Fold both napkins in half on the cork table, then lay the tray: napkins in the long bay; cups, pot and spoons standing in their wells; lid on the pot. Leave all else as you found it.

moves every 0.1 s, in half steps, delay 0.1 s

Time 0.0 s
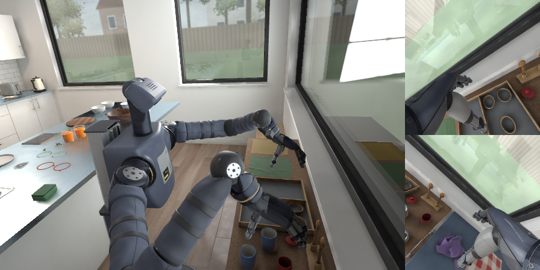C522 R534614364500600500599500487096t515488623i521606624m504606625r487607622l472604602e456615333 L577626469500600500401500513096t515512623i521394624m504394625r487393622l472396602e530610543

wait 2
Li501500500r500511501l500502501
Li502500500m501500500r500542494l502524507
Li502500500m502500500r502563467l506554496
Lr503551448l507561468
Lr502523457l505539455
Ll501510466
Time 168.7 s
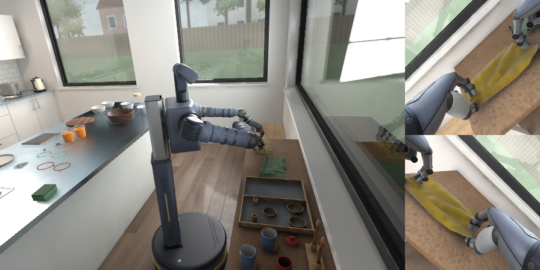C522 R582685632514599499599486493022t515529624i523566625m506567625r490542562l479539557e555634553 L595685681512599494409513540022t515471624i524434625m506434625r490460562l479461557e491638715

Rr500499501l500500501 Ll500500501
Rr500500501
hold
hold
hold
R482492503 L482492503
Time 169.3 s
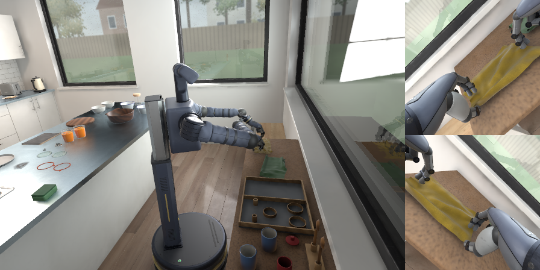C522 R582685632514599499599486493029t515525625i523569626m506569625r490540566l479539559e555634553 L595685681512599494409513540030t515476624i524431625m506431625r490460566l479461559e491638715

R467482508t500496500i500504500m500503500 L467482508t500504500i500495500m500495500
R465464510t500493500i500507500m500506500 L465464510t500506500i500493500m500493500
R475448508m500506500 L474448504e479466520
R497446505501500506500 L495444497503500506500
R518456501500500512500e514460498 L515456491506500511500
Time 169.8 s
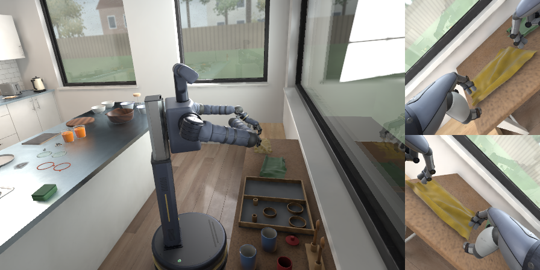C522 R576678633514599499599486493040t515519625i523575626m506575625r490540566l479539559e555632555 L588678682513599494410514540041t515481624i524425625m506425625r490460566l479461559e485632719

R534486498500500514500e513458496 L530486487506500513500
R535514500500500514500e507480493 L532514484504500513500
R520516501500500510500 L519516491504500510500
R506506501501500504500 L506506497
R500498500
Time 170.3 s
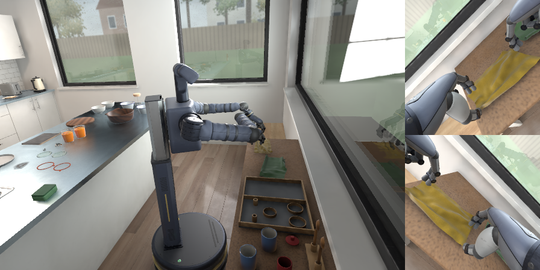C522 R582675634503600500600497493043t515518624i523576626m506576625r490540566l479539559e557626554 L594675680502600498409502541043t515482624i524424625m506424625r490460566l479461559e495632716

hold
hold
hold
hold
L500500500
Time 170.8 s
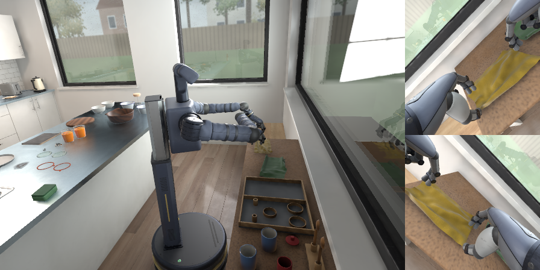C522 R582675634503600500600497493043t515518624i523576626m507576625r490540566l479539559e557626554 L594675680502600499409502541043t515482624i524424625m506424625r490460566l479461559e496632715

hold
hold
R496520501 L500522498
R494540503500500502500 L497542496
R497548505 L497548496
R498544502 L500542500
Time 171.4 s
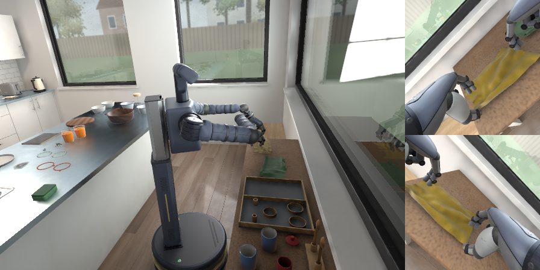C522 R581679634502600500600498493043t515518625i523576626m506576625r490540566l479539559e557628554 L593680679502600499409502541043t515482624i524424625m506424625r490460566l479461559e495634715

R500536500 L500536500
R500530498 L498530498
R500522498 L500520498
R500514500 L500514500
R500508500 L500510500
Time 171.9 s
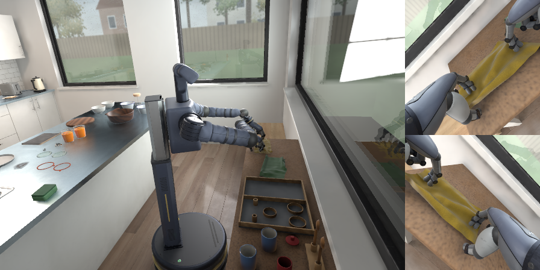C522 R581688634502600500600498493043t515518624i523576626m506576625r490540566l479539559e555633555 L593688679502600499409503541043t515482624i524424625m506424625r490460566l479461559e495637714

Rt500502500i500498500m500498500 L500510500500500502500t501497500i500503500m500502500
Rt500506499i500496499r500500499 L500510502t501492499i499503500m500503499r500500499
Rt501513498i500493499m500494499r500500497l500501498 Lt502484497i499507499m500507498r500500497l501499498
R502508500498500498500t502524495i499489498m499490498l501500497 L500510502500500498500t503473494i499510498m500511497
Rt502526494i499489498m499489497r500500497l501501497 Lt503471493i499511498m500511497r500500497l501499497
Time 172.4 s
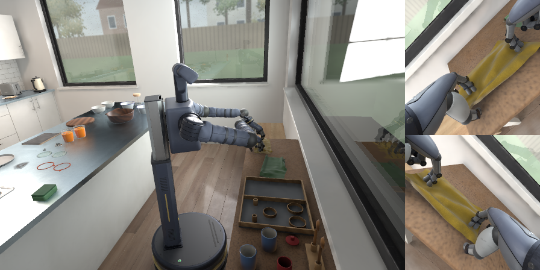C522 R581689634502600501600498493038t515520624i523572625m506574625r490540565l479539559e555634555 L593689679501600499409501541038t515481624i523428625m506428624r490460565l479461559e495637713

R504506497500500498500t503526491i499487497m499488496r500500497l501501498 L502508500498500498500t502475492i499512498m500511497r500500497
R498504498500500498500t502519492i499486496m500488496r500500497l501500498 L498506500498500498500t501484493i499513497m499511497l500500498
R498504498499500496500t501512495i499489497r500500497l500500498 L494504501500500498500t500490496i499511498m499509498r500500497l500500498
R498502500499500496500m500493499r500500497l500500498 L496504503500500498500t501490496i499510497m500509498l500500498
Rt500511496i499490497m500492498l500500498 L498506502500500498500r500499497l500499498
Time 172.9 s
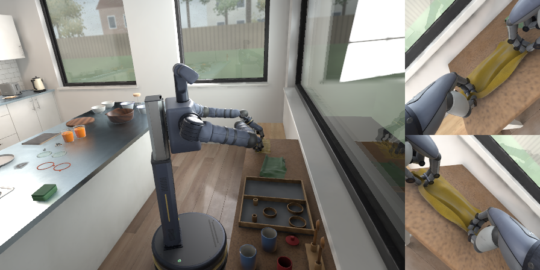C522 R581689634505600500600495493000t518547617i523560623m506560621r490540560l479540555e555634555 L594689679504600498409505541000t518453618i523439623m505441622r490460561l479460555e494638714

R498502500500500498500t500509497i499490497m500493498r500501497l500501498 L498506502500500498500t500493498i499509498m500507498r500499497l500499498
Rt499505499i499492498m500495498l500501498 Lt499498500i499506499m500504499l500499498
Rt498500501i500494499m500497499 Lt498502502i500504500m500503500r500499498l500499498
Rt498496502i500495499m500499500r499501499l500501499 Lt498504503i500502500m500501501
Rt498494503i500497500m500500501 Lt498506503i500501500r500499499
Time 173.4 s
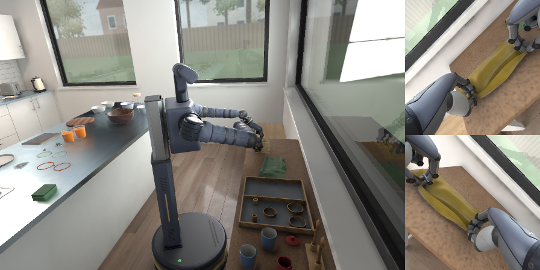C522 R581689634507600500600493493000t518547619i523560624m506559623r490541557l478541552e555634555 L594689679506600497409507541000t518454620i523440624m506442623r490459557l478459552e493638714

Rt498493503i500499500m500501501r500502499 Lt498506502r499499500
Rt499494503i500500501r500501501l500500501 Lt499505502m500500501r499499502l501501502
Rt499495502m500502501r500500502l501499502 Lt499504502i500500501m500499501r500500503l501501503
Ri500501501r500499504l501499503 Lr500501504l501501503
Rt499497501i501500500m500500501r500499504l501499503 L498506500500500500500t499502501i500501500r500501504l500501503
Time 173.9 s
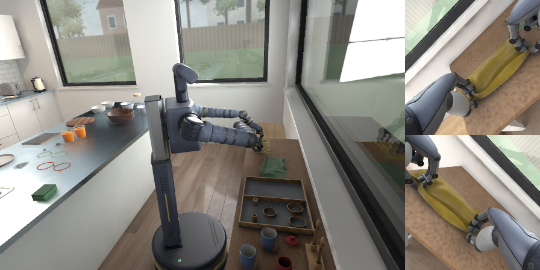C522 R581689634507600500600493493003t516540622i523558625m506559624r490542557l478541552e555634555 L594689679506600497409507541003t516459623i523441625m506442625r490458558l479459553e493638714

R500502500499500496500t500502499i500498499m500497499r500499502 L496504503497500496500t500498499i500503499m500503499r500501502
R498500500499500492500t500505499i500496499m500496499r500500499l500500499 L496502503497500494500t500494498i500505499m500505498r500499498l500500499
R498498500498500490500t500506498r500501497e494510503 L498500502497500492500r500500497
R498496500499500492500l500501498e494514501 L498498502497500492500r500499497l501499498
R500496500499500494500i499497499m500497499r500501498l500501498e496510501 L498498500t500494499r500499497l500499498
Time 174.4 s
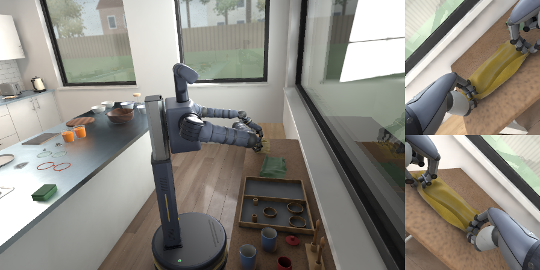C522 R581689634512599499599488493000t516542622i523556624m506557624r490542559l478541554e554635555 L593689679510599495409512540000t516458622i523443625m506444624r490458559l478460554e491638715

R500496500t500504499r500501498 L500498500t500494498i499504498l500499498
R500492500500500500500 L500490500m500504499
R500484500l500500499 L500482500t500494498i499505499r500499499
R500474498 L500474500l500500499
R500470498 L500472500
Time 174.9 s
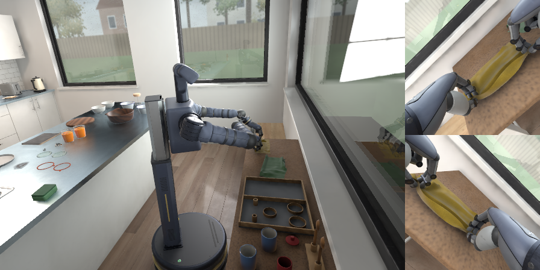C522 R581686634514599499599486493000t516543622i523556624m506557624r490543556l478542552e554635556 L593687679512599494409513540000t515458623i523443625m506444624r490457557l478459552e490638716

R500476500 L500476500t501493497m499504498
R500482500 L500482500
R500490500 L500490500
R500496500 L500496498
L500498498
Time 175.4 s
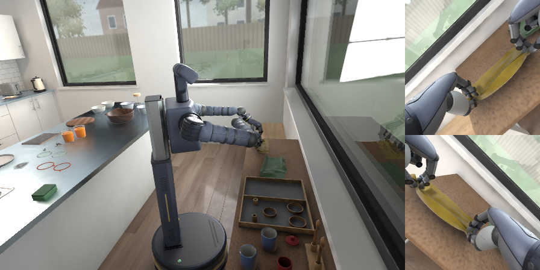C522 R581681634514599499599486493000t516543622i523556624m506557624r490543556l478541551e555633555 L593681680512599494409513540000t515458623i523444625m506445624r490457556l478459551e490636716

R500500500
hold
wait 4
R511478496 L511476496
R525452492 L523452494
R534434486e516460487 L533434492
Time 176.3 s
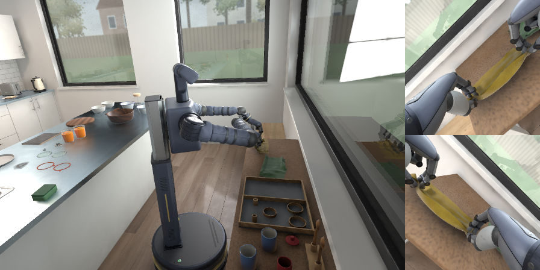C522 R583677634514599499599486493000t516543622i523556624m506557624r490543556l478541551e556631554 L595677679512599494409514540000t515458623i523444625m506445624r490457556l478459551e493635716

R534424484500502500500e520438488 L537424490500502500500
R515416483500508500500e519424495 L526416483500508500500
R489412482500514500500e516412497 L508414478500514500500
R459416483500518500500e509408505 L489416473500518498500
R440424482500520500500e500406514 L475424472500522500500e505482503
